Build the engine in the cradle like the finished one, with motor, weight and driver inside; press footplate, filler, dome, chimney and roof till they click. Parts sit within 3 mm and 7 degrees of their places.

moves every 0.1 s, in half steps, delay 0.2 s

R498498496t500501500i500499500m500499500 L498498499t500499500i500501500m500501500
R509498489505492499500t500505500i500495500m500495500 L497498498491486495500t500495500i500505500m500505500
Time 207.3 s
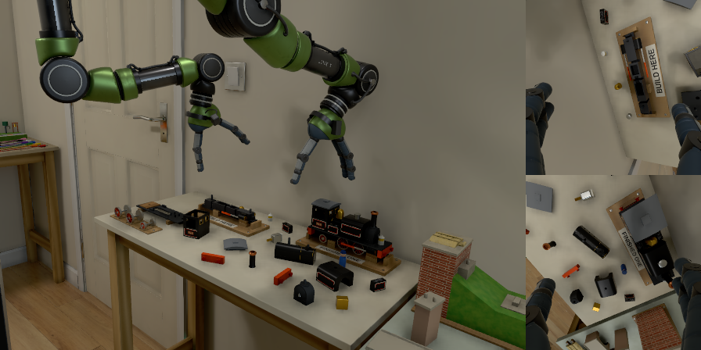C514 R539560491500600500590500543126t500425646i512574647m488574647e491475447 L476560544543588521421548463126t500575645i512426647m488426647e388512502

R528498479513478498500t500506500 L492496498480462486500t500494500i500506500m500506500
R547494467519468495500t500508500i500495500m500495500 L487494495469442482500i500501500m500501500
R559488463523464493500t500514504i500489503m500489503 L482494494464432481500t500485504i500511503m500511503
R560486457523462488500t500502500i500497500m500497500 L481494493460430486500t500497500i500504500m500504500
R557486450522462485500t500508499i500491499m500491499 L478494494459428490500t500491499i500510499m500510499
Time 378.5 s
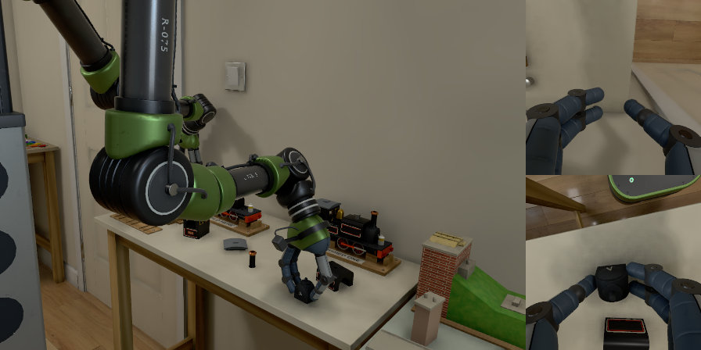C514 R526603441500600500432500574030t500476645i512522646m488523646e462537385 L442591604499600500429500570022t500521646i512481646m488481646e414518517

hold
hold
hold
hold
R489474530500482500500
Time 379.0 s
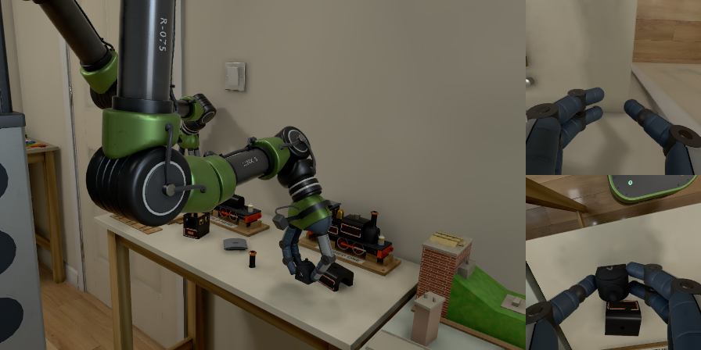C514 R526595441500600500432500574029t500476645i512522647m488523646e462537385 L442591604499600500429500570022t500521646i512481646m488481646e414518517

R477450564500464500500
R466438596500448500500
R461444610498442501500
R458454619500438503500
R456464623501438502500
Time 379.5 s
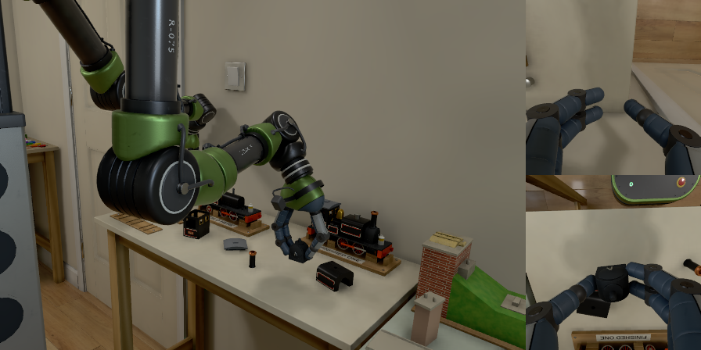C514 R521586455500600499415501553029t500476645i512522647m488523646e466538388 L442591604499600500429500570022t500521646i512481646m488481646e414518517

R455472626501438502500
R454478627501438502500
R454482627501436502500
R455486629501438502500
R455490629503438500500
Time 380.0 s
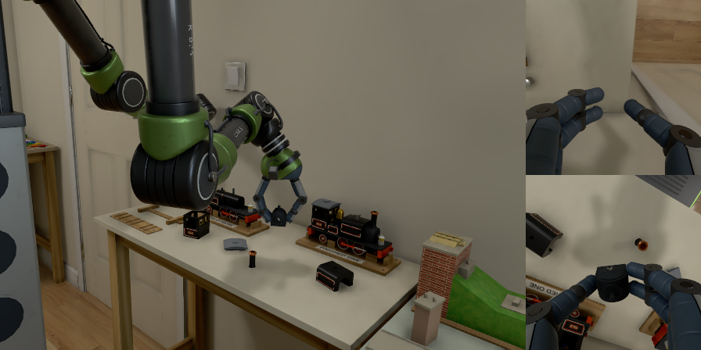C514 R511580483500600498400500508029t500476645i512522647m488523646e471537403 L442591604499600500429500570022t500521646i512481646m488481646e414518517

R455494629503438500500
R454498627501438502500
R454500627502438503500
R455504629502438503500
R457510625504438502500
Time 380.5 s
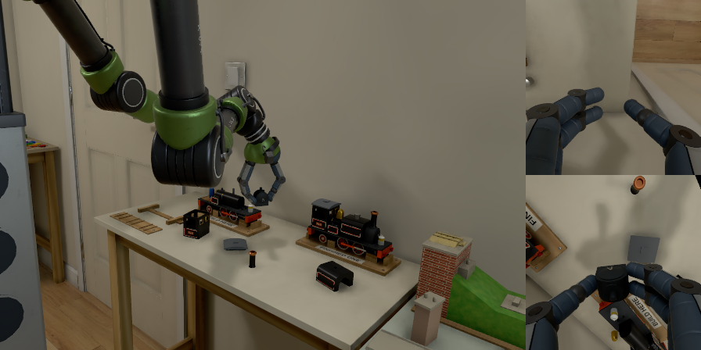C514 R501579512500600498408499461029t500476645i512522647m488523646e473534421 L442591604499600500429500570022t500521646i512481646m488481646e413518517

R462514614503442500500
R466516596503450500500 L500496497
R478512562503468500500
hold
hold
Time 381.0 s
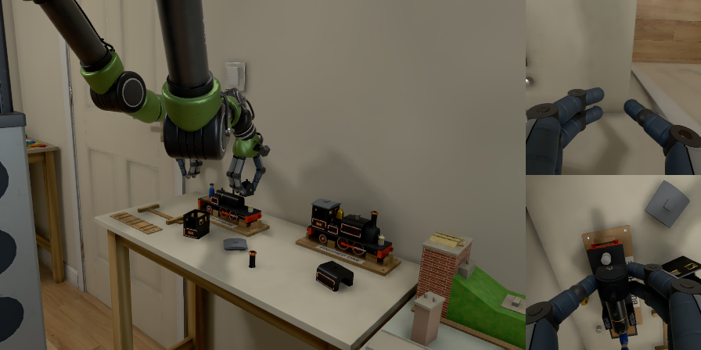C514 R493582536500600498431499428029t500476645i512522647m488523646e473527438 L442591604499600500429500570022t500521646i512481646m488481646e413518517

hold
R502498496501500502500
hold
hold
R500506497
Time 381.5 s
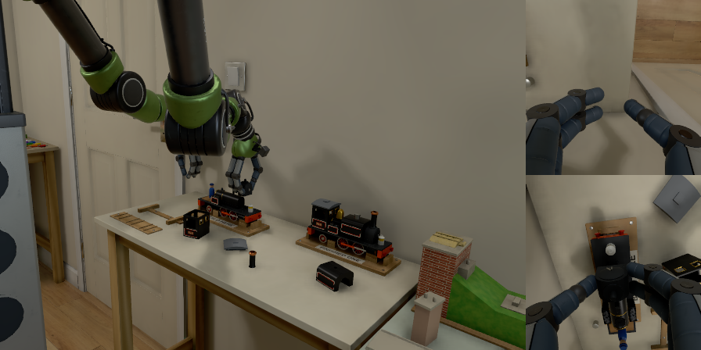C514 R493582537499600499432499427029t500476645i512522647m488523646e473527438 L442591604499600500429500570022t500521646i512481646m488481646e413518517

R499512496
R501518494
R499518496
R499520498
R497520500
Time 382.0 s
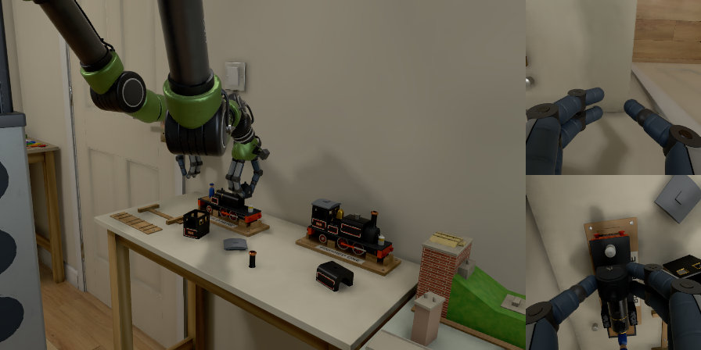C514 R493585537499600499432499427029t500476645i512522647m488523646e473527438 L442591604499600500429500570022t500521646i512481646m488481646e413518517

R497524500
R499526498
R500526497
R500520497
R500512497
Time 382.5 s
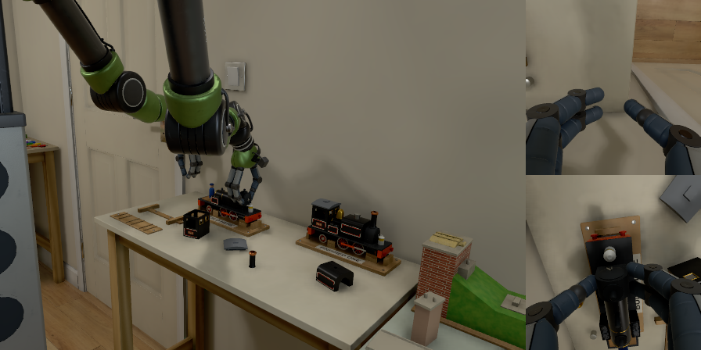C514 R492590537499600499432499427029t500476645i512522647m488523646e473527439 L442591604499600500429500570022t500521646i512481646m488481646e413518517

hold
hold
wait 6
R500500497
R500504497t500507498i500494498m500494498
Rt500502500i500498500m500498500
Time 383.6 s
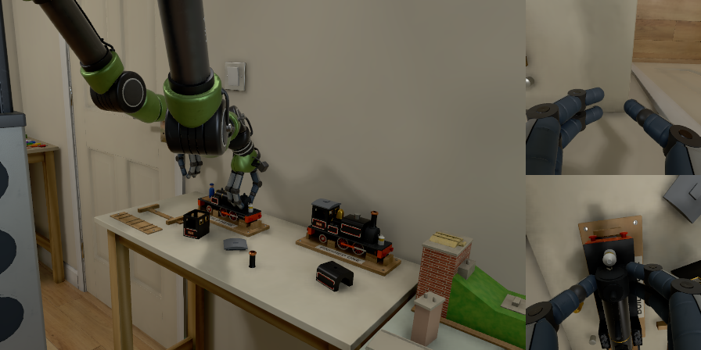C514 R492593537499600499432499427029t500476645i512522647m488523646e473527439 L442591604499600500429500570022t500521646i512481646m488481646e413518517

R500500497t500499500i500501500m500501500
Rt500498500i500502500m500502500
R501494494t500500499i500500499m500500499
R508476487t500499500i500501500m500501500
R517458473500502500500t500496500i500504500m500504500
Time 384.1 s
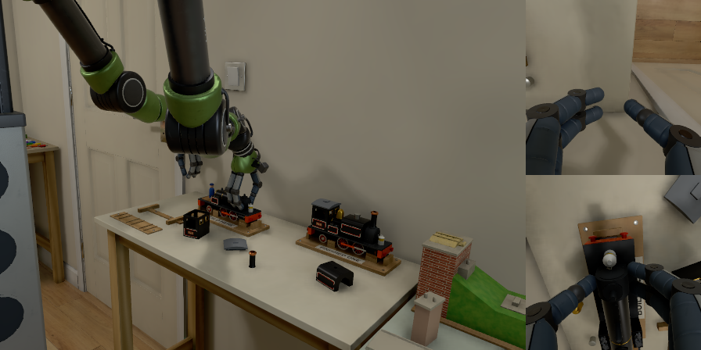C514 R492593537499600499432499427033t500474645i512524647m488524647e473526439 L442591604499600500429500570022t500521646i512481646m488481646e413518517

R536454444499504498500t500485500i500514500m500513500
R556466413496508498500t500485501i500516500m500515500
R569478394495508496500t500489501
R574486387495510496500
R574492387495510496500t500499500
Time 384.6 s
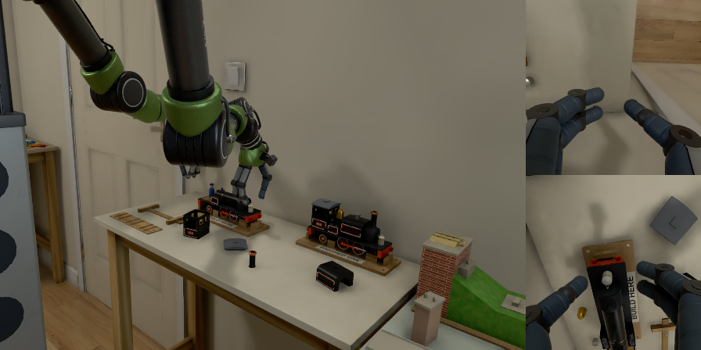C514 R501586524500600498429498429061t500460645i512538647m488537646e474532428 L442591604499600500429500570022t500521646i512481646m488481646e413518517

R574496387495510496500
R573500386494508495500
R573502386495508494500
R573506386495508494500
R574510387496508495500
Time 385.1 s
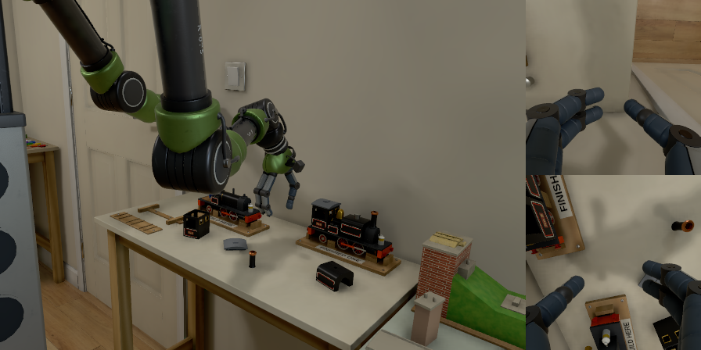C514 R516585502503600494425498434064t500459645i512540647m488540646e475536413 L442591604499600500429500570022t500521646i512481646m488481646e414518517

R574514387495508496500
R572518388495508496500
R571524390495510494500
R569530394495510494500
R563536403496508495500
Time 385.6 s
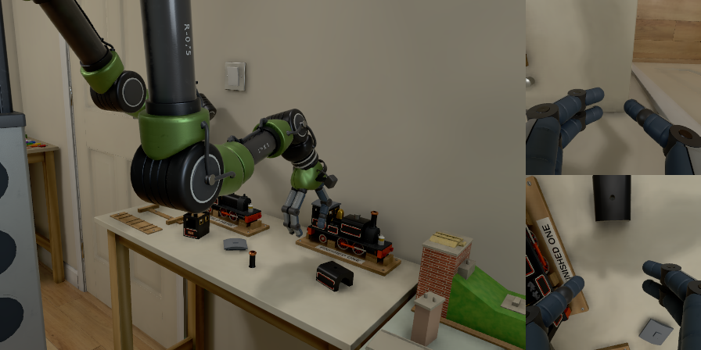C514 R532588478505599491421499439064t500459645i512540647m488540646e471538399 L442591604499600500429500570022t500521646i512481646m488481646e414518517

R553538420496506495500
R531528448
R514514475
hold
hold
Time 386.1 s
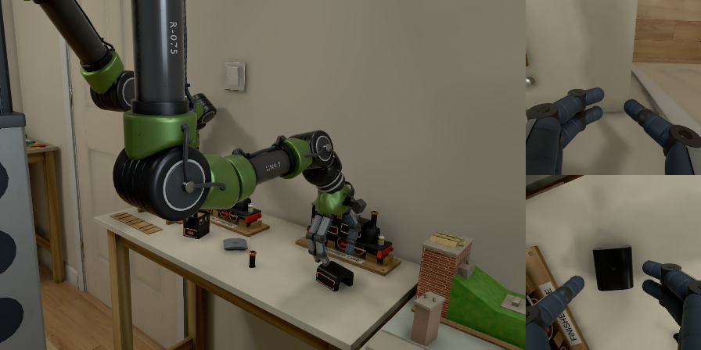C514 R544595460507599489418500443064t500459645i512540647m488540646e467538392 L442591604499600500429500570022t500521646i512481646m488481646e414518517

hold
hold
R499516498
R499534498
R499546498
R499544498
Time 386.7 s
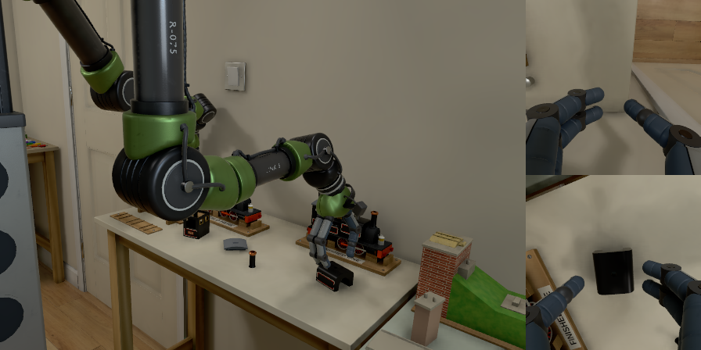C514 R544598460508599488418500443064t500459645i512540647m488540646e467538392 L442591604499600500429500570022t500521646i512481646m488481646e414518517

R499538498
R499530498t500504500i500496500m500496500
R500520497t500505500i500495500m500495500
R500510497t500505500i500495500
Rt500505500i500495500m500495500
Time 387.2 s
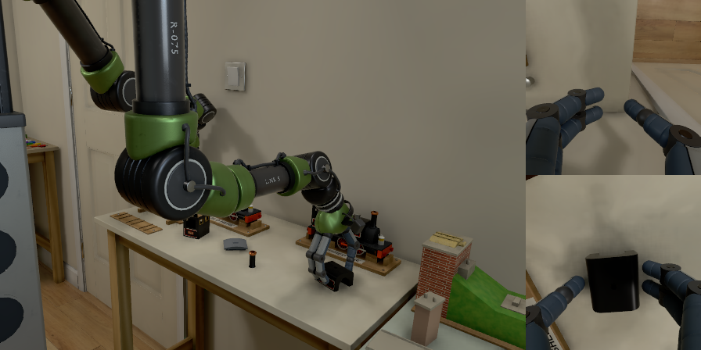C514 R544606460508599488418500443059t500461646i512538647m488537646e468538393 L442591604499600500429500570022t500521646i512481646m488481646e414518517

R499500498t500505500i500495500m500495500
Rt500503500i500497500m500498500
R499498498t500507498i500495499m500495499
R499488498t500511498i500492499m500493499
R499472498m500492499
R499446498t500511498i500490498m500491499
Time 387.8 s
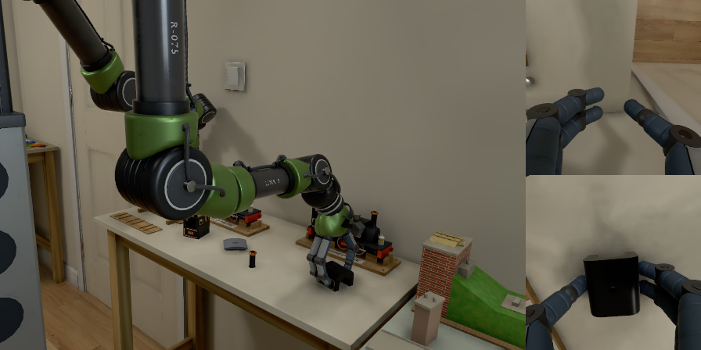C514 R544606460508599488418500443051t500465645i512534647m488534646e468538393 L442591604499600500429500570022t500521646i512481646m488481646e414518517

R499428498
R499442498m500490498
R499468498
hold
hold
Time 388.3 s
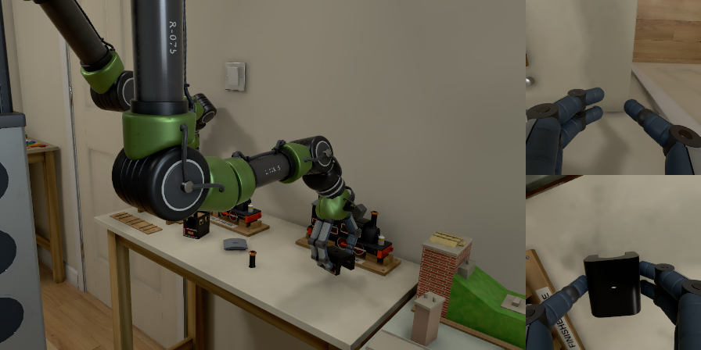C514 R544595460508599489418500443049t500467645i512533647m488533646e467538392 L442591604499600500429500570022t500521646i512481646m488481646e414518517

hold
hold
hold
R484472522500498500500
R468446545500496500500
R450430571500494500500
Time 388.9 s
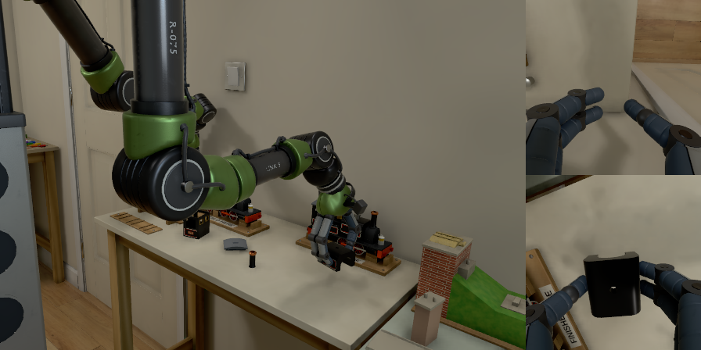C514 R544595460508599488418500443049t500467645i512533647m488533646e467538392 L442591604499600500429500570022t500521646i512481646m488481646e414518517

R438434582501492502500
R432444591501492502500
R430454595500492503500
R428464599498492501500
R427470600501492502500
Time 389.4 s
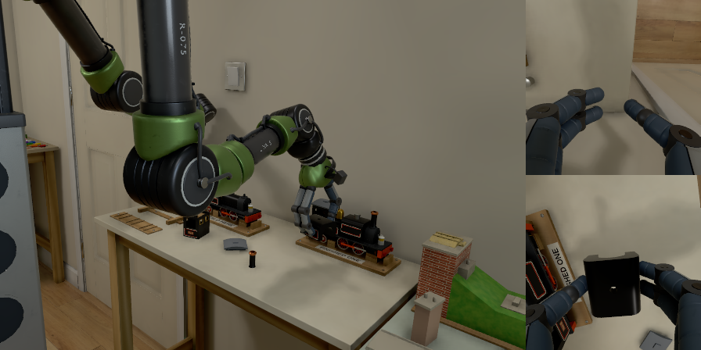C514 R532582477508599489421500439049t500467645i512533646m488533646e471538399 L442591604499600500429500570022t500521646i512481646m488481646e414518517

R425476601501492502500
R425480601501490502500
R426484603501490502500
R426486603501490502500
R426490603501492502500
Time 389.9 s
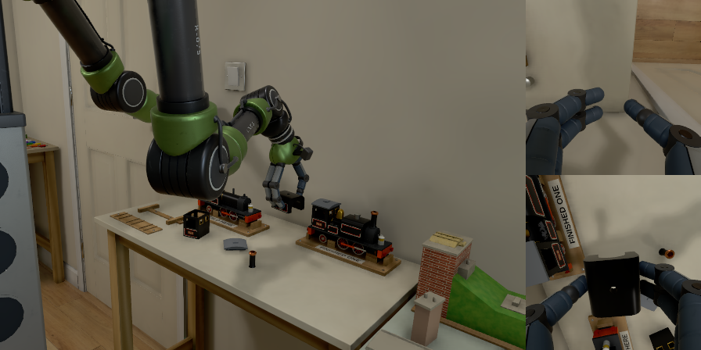C514 R516576499509599489425499434049t500467645i512533646m488533646e474536414 L442591604499600500429500570022t500521646i512481646m488481646e414518517

R425494601501492502500
R427496600501492502500
R425500601501492502500
R426504603501492502500
R428508599500490500500
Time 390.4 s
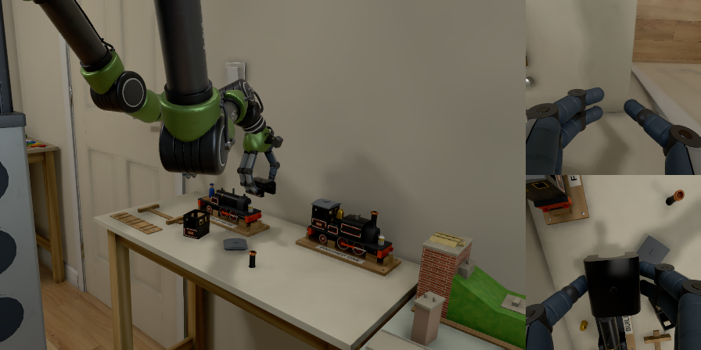C514 R502575520509599490429499429049t500467645i512533646m488533646e473531428 L442591604499600500429500570022t500521646i512481646m488481646e414518517

R434512590500492500500
R443514575501492502500
R465510547
hold
R497498502
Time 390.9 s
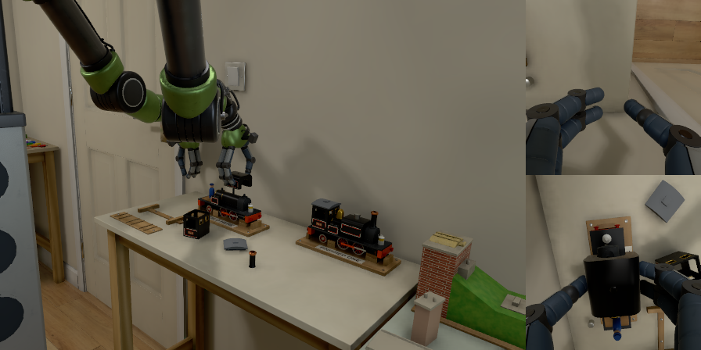C514 R485578543509599489434498425049t500467645i512533646m488533646e469520450 L442591604499600500429500570022t500521646i512481646m488481646e413518517

hold
hold
R500508497
R500518497
R500528497
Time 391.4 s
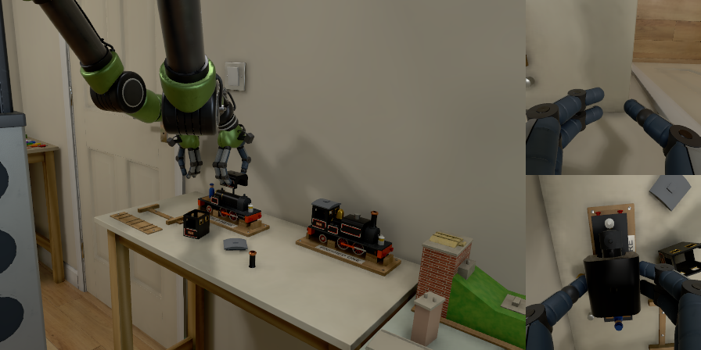C514 R484578545509599490435498424049t500467645i512533646m488533646e468520450 L442591604499600500429500570022t500521646i512481646m488481646e413518517

R500532497
R500530497
R499526496
R499522496
R499520496
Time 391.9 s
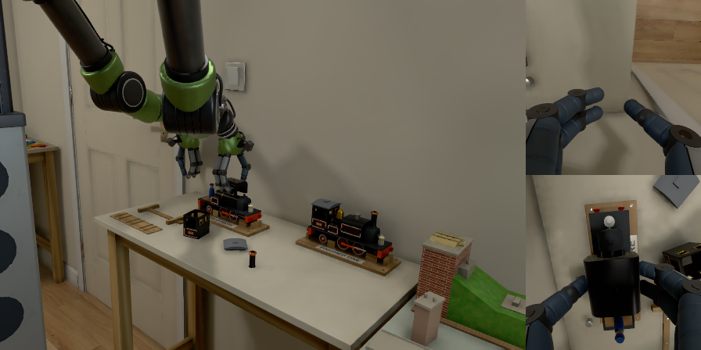C514 R484585545509599490435498424049t500467645i512533646m488533646e469519451 L442591604499600500429500570022t500521646i512481646m488481646e413518517

R500512497
hold
hold
hold
R500504497
